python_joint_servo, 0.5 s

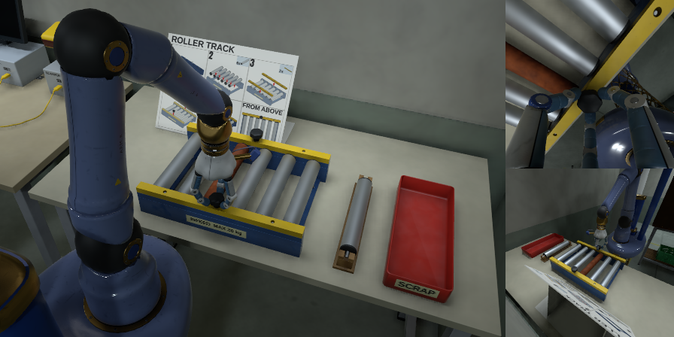R joints 10 3 -6 135 1 42 159, 344 -75 112, -1 1 -100, -100 -9 1, 30, tips 0 -23 146, 20 11 147, -20 12 147. Torso joints 537. Base. Camera -332 -387 841, 72 24 -65, 33 -94 2
arm.servo_j([0.167, 0.056, -0.098, 2.361, 0.013, 0.735, 2.775])
arm.gripper.move(0.030)
arm.move_thumb(0.000, -0.023, 0.146)
arm.move_index(0.020, 0.011, 0.147)
arm.move_middle(-0.020, 0.012, 0.147)
torso.move(0.537)
base.move(0.000, 0.000, 0.000)

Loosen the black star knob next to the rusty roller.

arm.servo_j([0.190, 0.052, -0.075, 2.364, 0.012, 0.732, 2.163])
arm.gripper.move(0.014)
arm.move_thumb(0.000, 0.002, 0.134)
arm.move_index(-0.010, -0.006, 0.126)
arm.move_middle(0.009, -0.006, 0.127)
